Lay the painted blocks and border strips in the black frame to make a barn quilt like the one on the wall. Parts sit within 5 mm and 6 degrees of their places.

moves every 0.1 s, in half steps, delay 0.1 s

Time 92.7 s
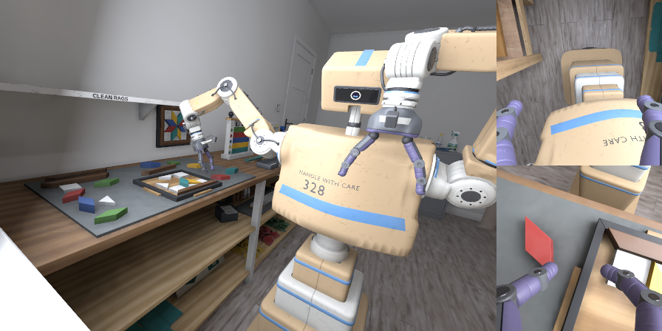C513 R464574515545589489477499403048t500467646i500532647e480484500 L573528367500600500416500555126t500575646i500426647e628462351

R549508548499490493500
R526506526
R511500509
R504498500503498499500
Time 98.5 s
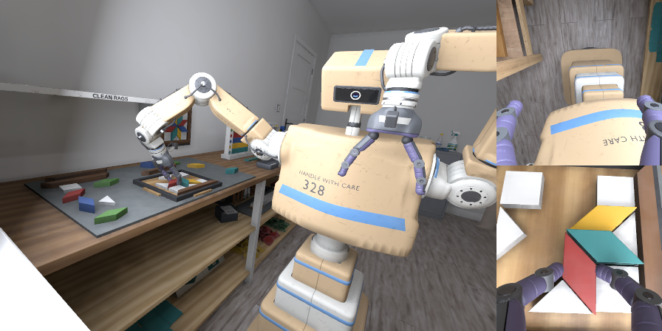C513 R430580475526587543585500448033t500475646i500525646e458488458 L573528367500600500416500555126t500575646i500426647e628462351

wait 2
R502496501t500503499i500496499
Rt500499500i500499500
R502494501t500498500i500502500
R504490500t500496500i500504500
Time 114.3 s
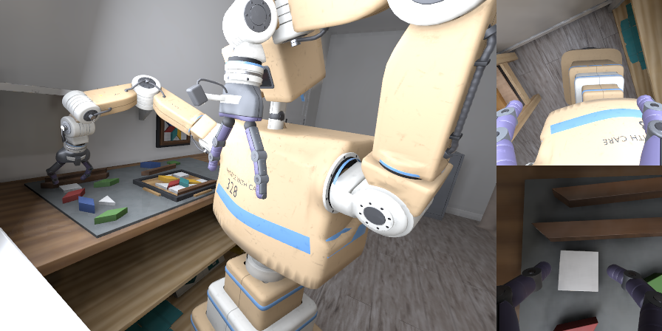C513 R346578445460587530560500580063t500460646i500540647e410496457 L496528344500600500439500579126t500575646i500426647e543462312

R503522499
R502524501
R502518501
R503512499
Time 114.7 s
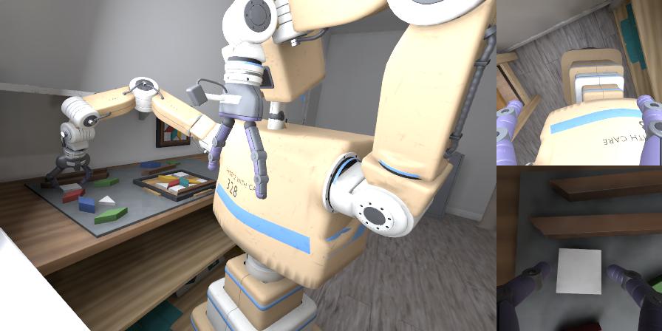C513 R346584446460586531560500580063t500460646i500540647e409498457 L496528344500600500439500579126t500575646i500426647e543462312

hold
hold
Ri500501500
hold
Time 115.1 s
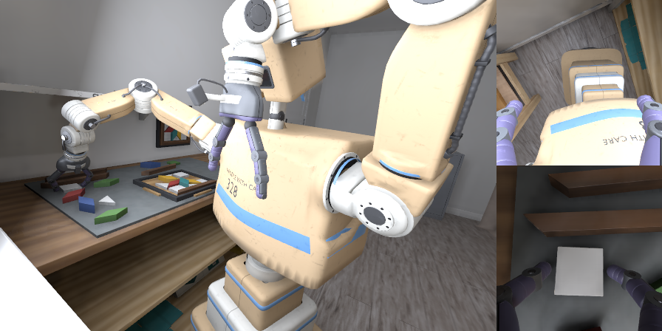C513 R346585445460586531560500580063t500460646i500540647e408499456 L496528344500600500439500579126t500575646i500426647e543462312

hold
Rt500504500i500497500
Rt500505500i500495500
hold
Rt500505500
Rt500505500i500495500
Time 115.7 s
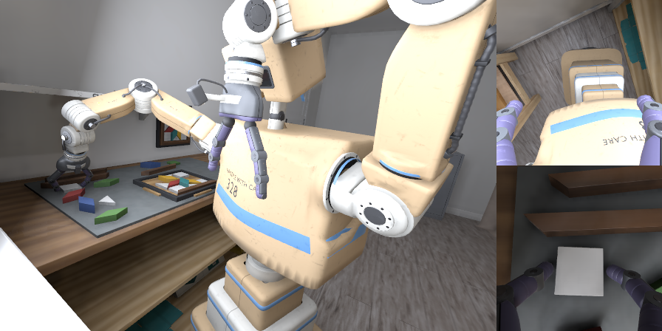C513 R346585445460586531560500580057t500464647i500538647e408499457 L496528344500600500439500579126t500575646i500426647e543462312

Rt500506500i500495500
Ri500495500
Rt500506499i500495499
Rt500507499i500494499
Rt500503499i500497499
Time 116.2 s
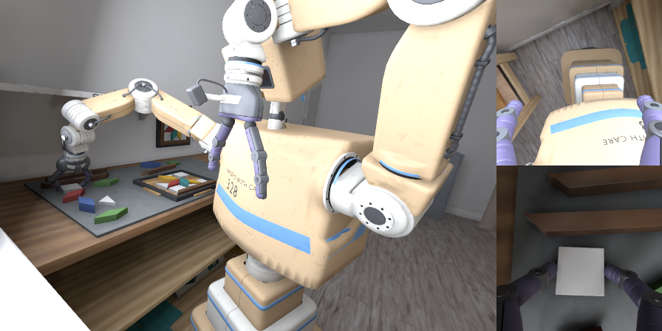C513 R346585445460586530560500580050t500468646i500535647e408499457 L496528344500600500439500579126t500575646i500426647e543462312

Rt500506499i500492499
Rt500506498i500491498
hold
R503486502t500506499i500491499
R503472499e502496501
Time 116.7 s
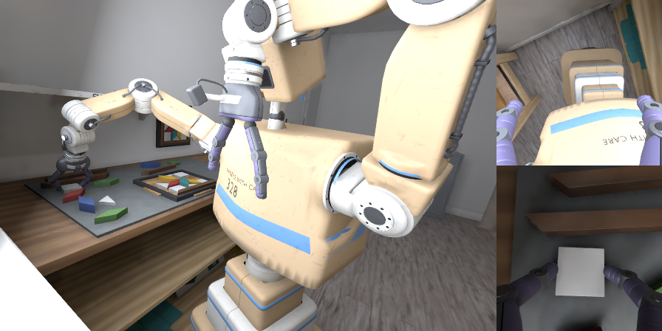C513 R346584445460586530560500580049t500468646i500535646e409499457 L496528344500600500439500579126t500575646i500426647e543462312

R503446499
R503426499
R503438499
R503472499
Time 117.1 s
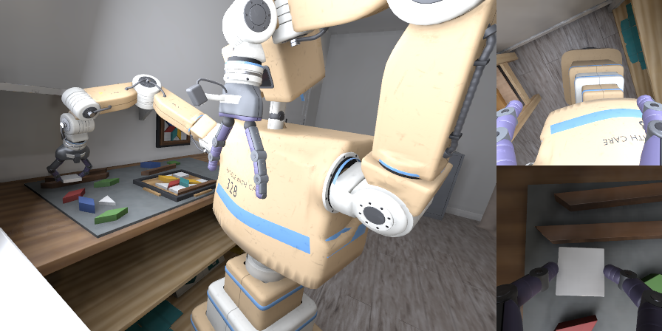C513 R346573445460586530560500580049t500468646i500535647e411494458 L496528344500600500439500579126t500575646i500426647e543462312

hold
R503496499
R504496500
R525494509500512500500
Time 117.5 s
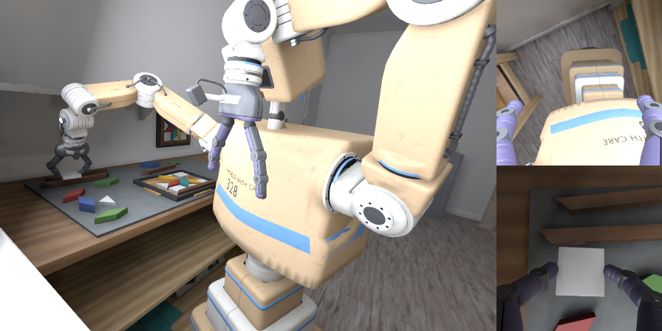C513 R346573445460586530560500580049t500468646i500535647e411493458 L496528344500600500439501579126t500575646i500426647e543462312

R547496522500530500500e507488495
R574494535500548500500e515472490
R595494544500560500500e521464487
R605492550500568500500e523462488
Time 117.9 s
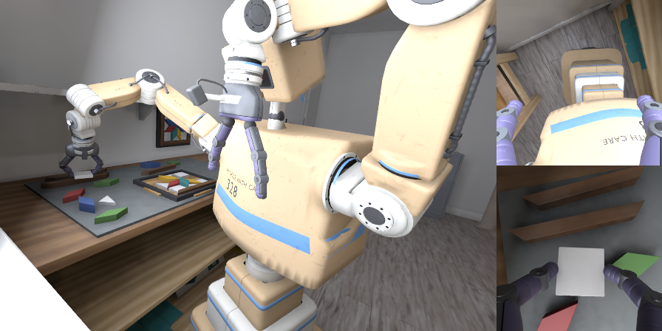C513 R360572452470587540581500559049t500468646i500535647e414488457 L496528344500600500439500579126t500575646i500426647e543462312

R607494554501570498500e521470496
R606492555501570498500e520474505
R606494555501570498500e521476512
R606496555501572498500e523478520
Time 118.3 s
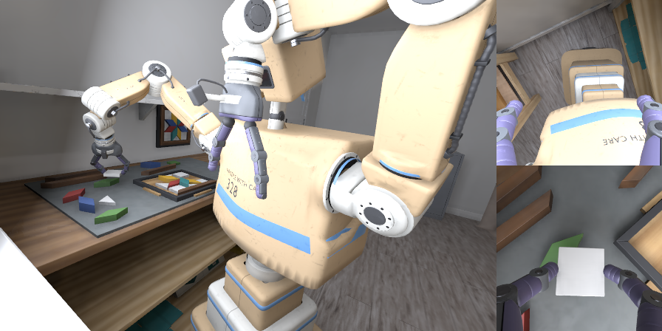C513 R381572463492586550599501514049t500468646i500535647e419482460 L496528344500600500439501579126t500575646i500426647e543462312

R606496555501572498500e524482530
R606496555501570498500e527486543
R606498555501570498500e531488552
R606498557498570499500e539486552
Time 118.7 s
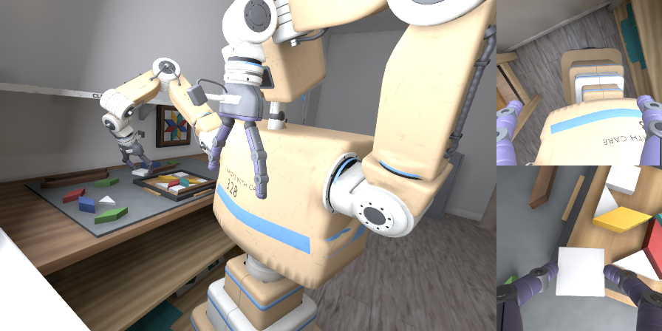C513 R403572475517586547594501465049t500468646i500535647e426479469 L496528344500600500439500579126t500575646i500426647e543462312

R606498557498570499500e545492562
R607498558501570498500e552496571
R605500554501568498500e557496562
R593500548501558498500e557496553
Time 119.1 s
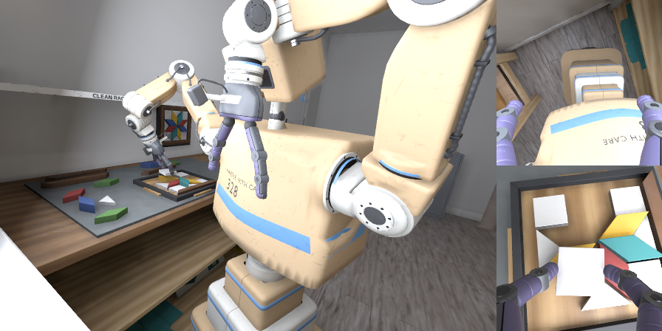C513 R425572486537587533566501425049t500468646i500535647e437477483 L496528344500600500439500579126t500575646i500426647e543462312

R575500538501546498500e549500544
R543498522499528497500e526502526
R520498509
hold
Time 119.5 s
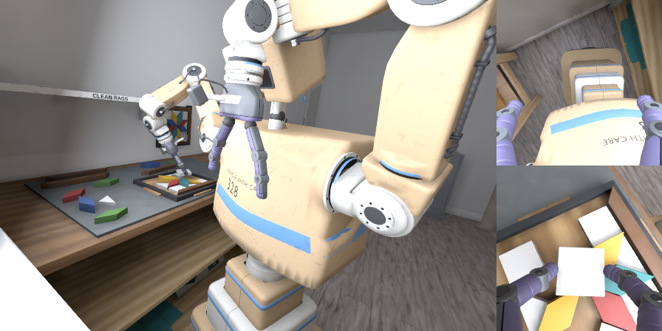C513 R435572491544587523547499412049t500468646i500535647e445477489 L496528344500600500439500579126t500575646i500426647e543462312

hold
R498496471502506501500
R493494439500512500500
R488494408500520500500
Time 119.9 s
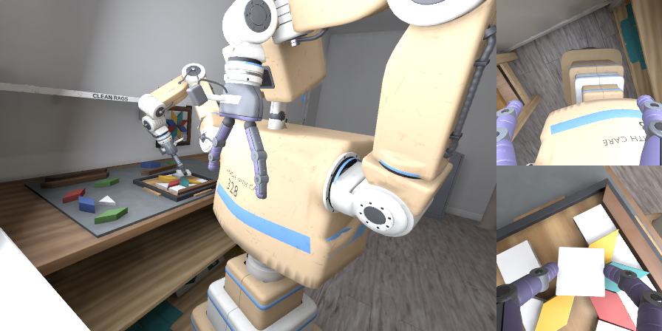C513 R434572485545586522544500410049t500468646i500535647e442477488 L496528344500600500439500579126t500575646i500426647e543462312

R484494390500524500500
R483494380500526500500
R484494378497528501500
R485496377497528501500
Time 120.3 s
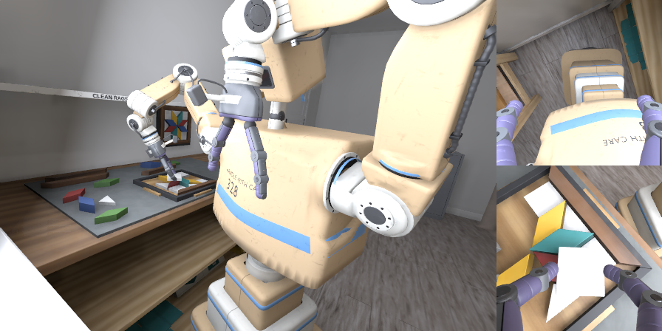C513 R431572462548586515528501404049t500468646i500535647e433480483 L496528344500600500439501579126t500575646i500426647e543462312

R483496376497528501500
R483496380497528501500
R484498378497528501500
R484498378497528501500
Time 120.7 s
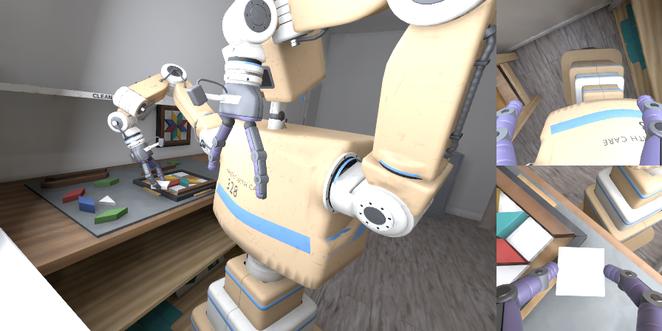C513 R427571437550586506509501400049t500468646i500535647e424482473 L496528344500600500439501579126t500575646i500426647e543462312

R482498377497528501500
R484498378497528501500
R484500378497528501500
R484500378497528501500
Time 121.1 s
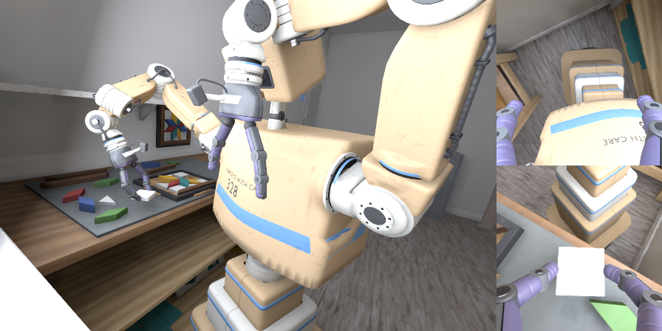C513 R423572411550586496490502401049t500468646i500535647e417485461 L496528344500600500439501579126t500575646i500426647e543462312

R483500383496526503500
R487498401496522503500e476528450
R491498422497518501500
R495498456497512501500
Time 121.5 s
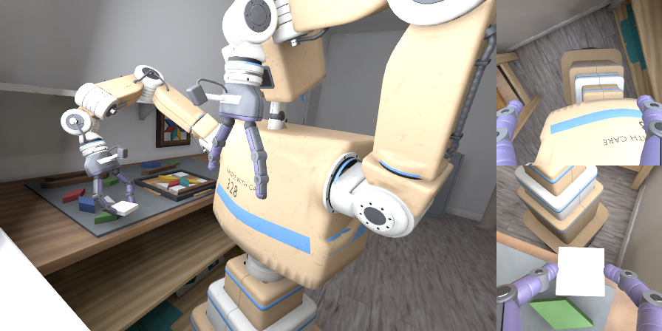C513 R420572391549587489475502403049t500468646i500535647e412490449 L496528344500600500439500579126t500575646i500426647e543462312

hold
hold
hold
hold
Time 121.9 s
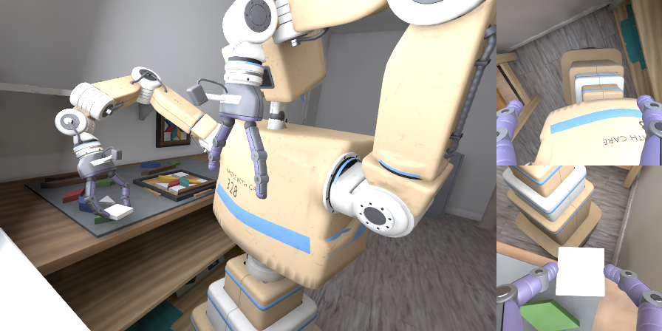C513 R420572389548587487473500404049t500468646i500535647e412491449 L496528344500600500439500579126t500575646i500426647e543462312

Re504494493
Re508488491
R501496507500504500500e510484499
R498496536500518500500e510488543
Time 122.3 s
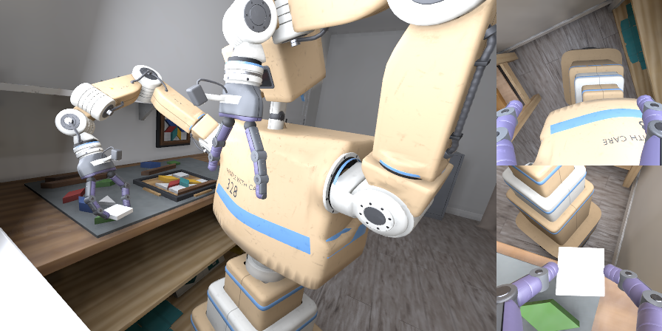C513 R419572389548587486472501404049t500468646i500535647e413488449 L496528344500600500439500579126t500575646i500426647e543462312

R496496569500536500500
R492494603499556502500
R491494619501564503500
R493496613502560501500
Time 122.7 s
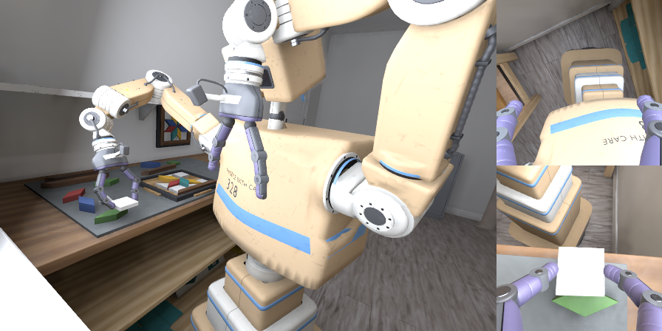C513 R417572407540587470441499420049t500468646i500535647e418492477 L496528344500600500439500579126t500575646i500426647e543462312

R494498596503552499500
R495498582503546499500
R498498561502534501500
R499498547502526501500
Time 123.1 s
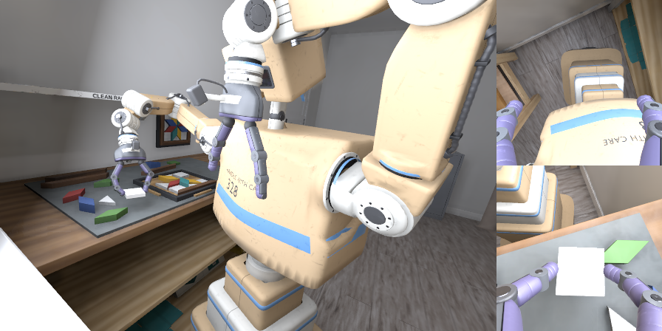C513 R416572424528586458418499443049t500468646i500535647e427511500 L496528344500600500439500579126t500575646i500426647e543462311

R500496537504518500500e503568520
R501496531504514500500e517516519
R501498535504516500500
R503498539502518501500
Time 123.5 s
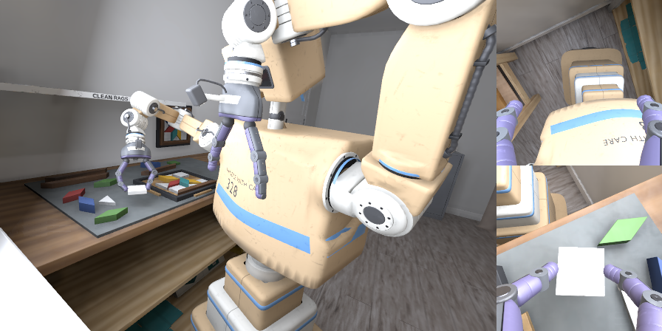C513 R415572430523587456411500453049t500468646i500535647e431516505 L496528344500600500439500579126t500575646i500426647e543462311

R502498538502518501500
R501498539500522500500
R496498571500540500500
R495498607500560500500
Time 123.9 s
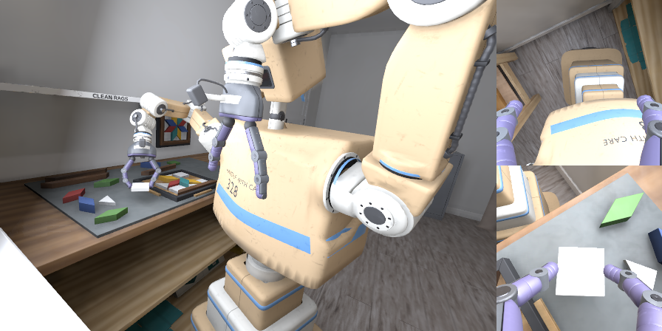C513 R414572440514587453404500471049t500468646i500535647e446507511 L496528344500600500439500579126t500575646i500426647e543462312

R495500623499570502500
R496504626499572502500
R493508627502572501500
R493510622502570501500
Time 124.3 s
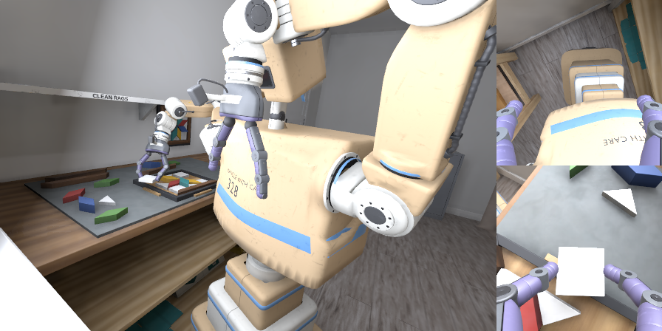C513 R411573466488586451402499522049t500468646i500535647e474505516 L496528344500600500439500579126t500575646i500426647e543462311

R494512600502558501500e565532507
R497512579502544501500e542548510
R499506543503524499500e514536508
Re503512504
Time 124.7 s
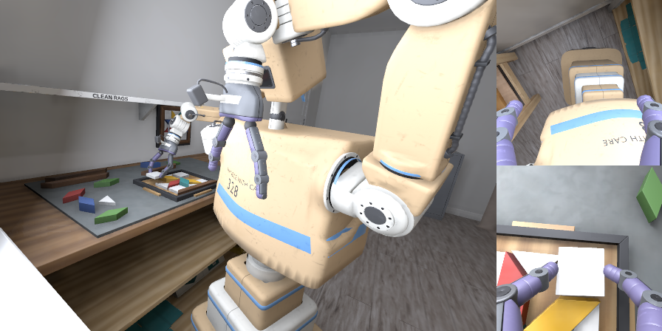C513 R410576483473586457414499552049t500468646i500535647e484512518 L496528344500600500439500579126t500575646i500426647e543462312

hold
R501496498500500500500
hold
hold
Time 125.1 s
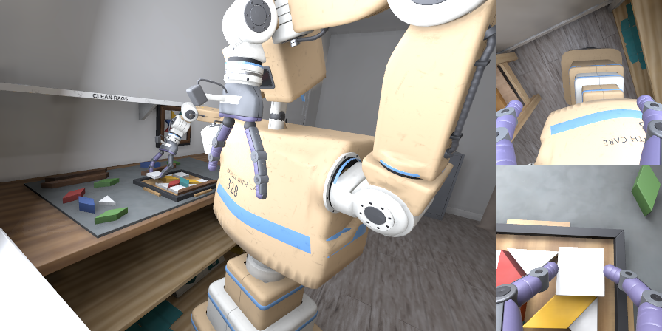C513 R409576483473586458415499552049t500468646i500535647e484512518 L496528344500600500439500579126t500575646i500426647e543462311

R504502497
R505508498
R505510498
R503510499
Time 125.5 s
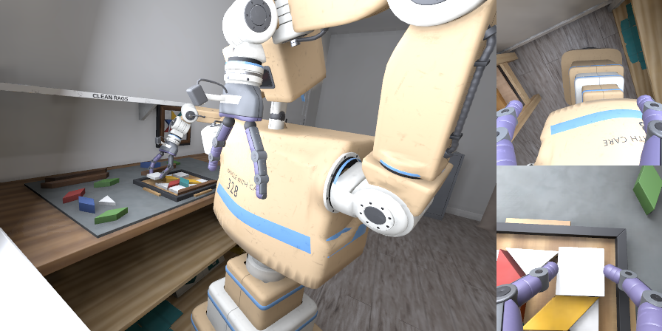C513 R410578483473586458415499552049t500468646i500535647e484513518 L496528344500600500439500579126t500575646i500426647e543462312

R503520502
R503528502
R503520502
hold
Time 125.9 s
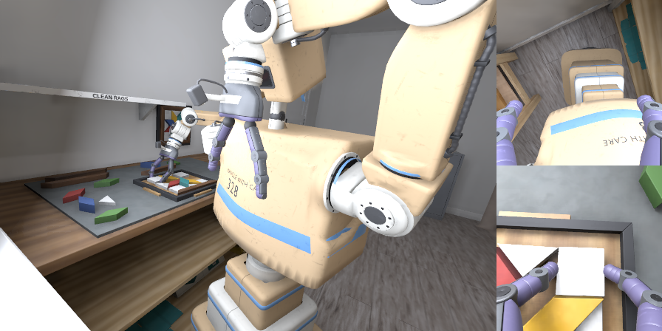C513 R410583483473586457415499552049t500468646i500535647e484515518 L496528344500600500439500579126t500575646i500426647e543462312

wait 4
R503496499t500503499i500495499
R503494499t500501500i500499500
Rt500498500i500502500
R503490499t500496500i500504500
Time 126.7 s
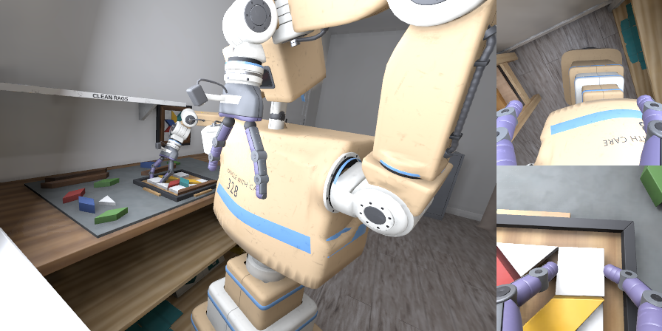C513 R410582483473586458415499552051t500467646i500536647e484515518 L496528344500600500439500579126t500575646i500426647e543462312

R503482499t500496500i500504500
R502474501t500495500i500503500
R497462498499500502500i500501500
R486456497496500503500i500499500e492498502
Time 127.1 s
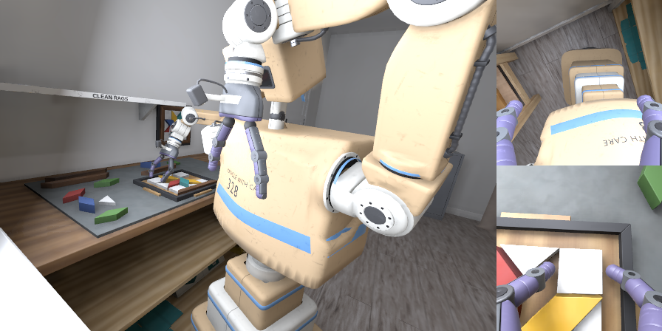C513 R410579483473586458415499552059t500463646i500539647e484513518 L496528344500600500439500579126t500575646i500426647e543462312

R464466491489500508500e473524508
R437486485482500511500e456540512
R411496479473500515500
R390496475469500519500
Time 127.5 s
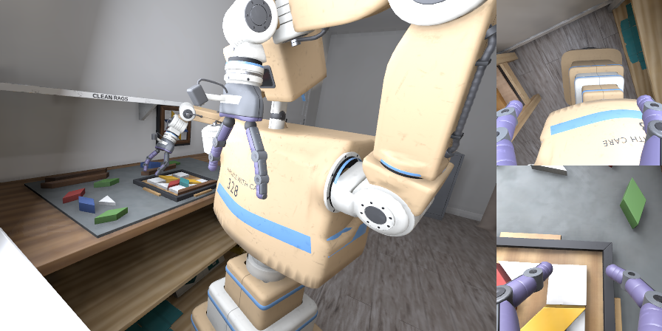C513 R400574480468580450415499552060t500461646i500538647e476519520 L496528344500600500439500579126t500575646i500426647e543462311

R381496472468502521500
R379500471468502521500
R379502471467502523500
R379502471469502522500
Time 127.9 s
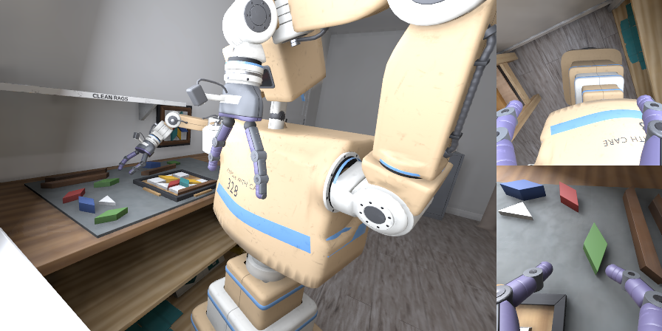C513 R375574474459562433415501552060t500461646i500538647e459528519 L496528344500600500439500579126t500575646i500426647e543462311

R377504470480502514500
R381506470
R396508473
R426508481
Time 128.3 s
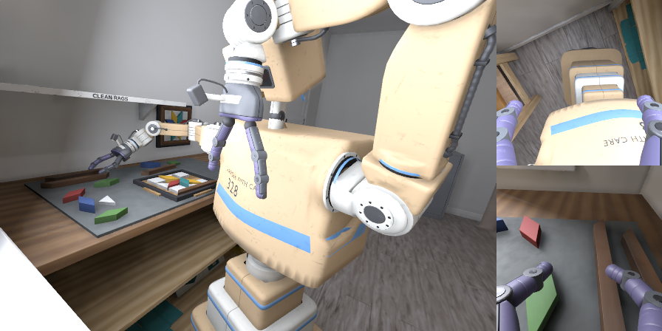C513 R349575468455550426415501552060t500461646i500538647e437530510 L496528344500600500439500579126t500575646i500426647e543462311

R459504491
R488498498
hold
hold
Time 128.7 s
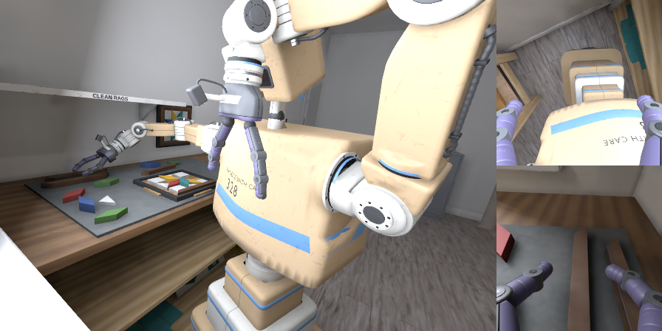C513 R342577466455550426415500553060t500461646i500538647e432530507 L496528344500600500439500579126t500575646i500426647e543462311

R503502499t500506500i500494500
R501508498t500512500i500488500
R500510500t500512500i500488500
R502510501t500503499i500495499
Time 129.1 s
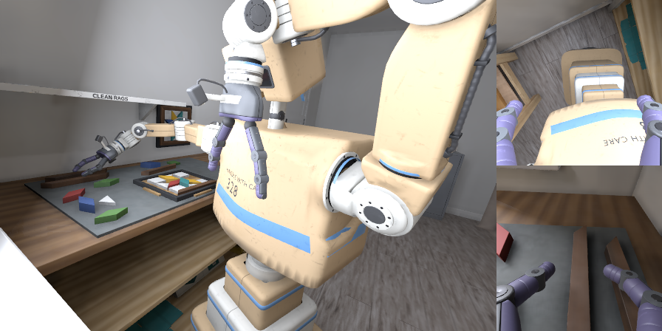C513 R341578466454550426415500553045t500469646i500531647e432530507 L496528344500600500439500579126t500575646i500426647e543462311

R503512499t500503500i500496500
R504512497t500504499i500496499
R503512499t500508498i500491498
R504512500t500501500i500498500
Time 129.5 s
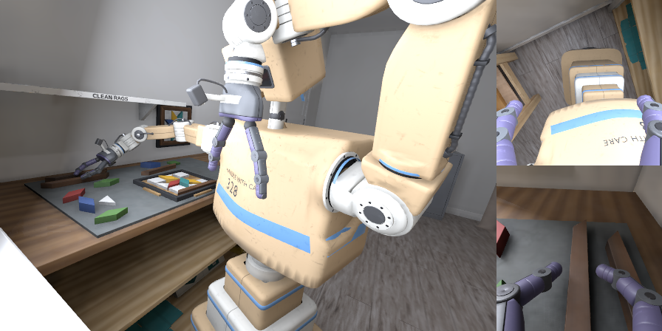C513 R341581466454550426415500553034t500475646i500525646e432531506 L496528344500600500439500579126t500575646i500426647e543462311

R503508499i500501501
R503504499
hold
hold
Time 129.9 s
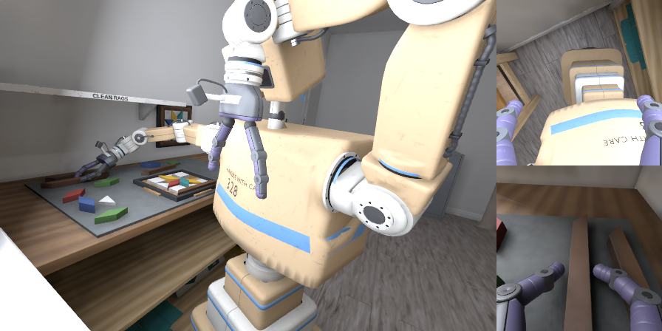C513 R341584466454550426415500553032t500475646i500524647e431531506 L496528344500600500439500579126t500575646i500426647e543462311

hold
hold
hold
R504494500
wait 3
R503496499t500505500i500495500
hold
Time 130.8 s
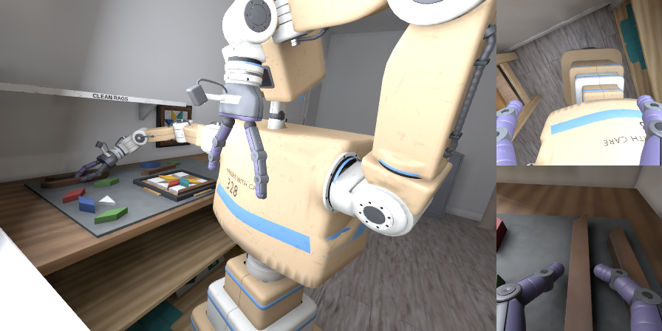C513 R341584466454550426415500553033t500475646i500525647e432531506 L496528344500600500439500579126t500575646i500426647e543462311

Ri500495500
R503496499t500505500i500495500
Ri500495500
Rt500502500i500495500
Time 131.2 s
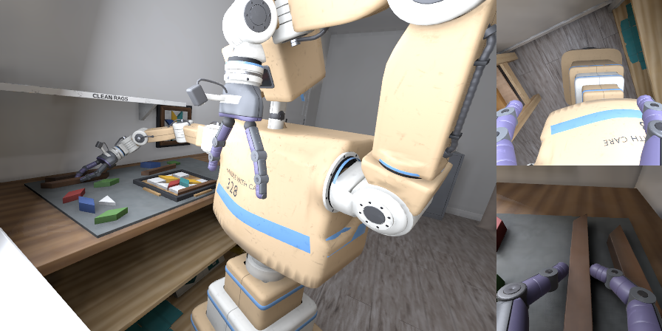C513 R341584466454550426415500553021t500481646i500519647e431531506 L496528344500600500439500579126t500575646i500426647e543462311

Rt500502499i500495498
Rt500505498i500491496
hold
R503492499t500507498i500491497
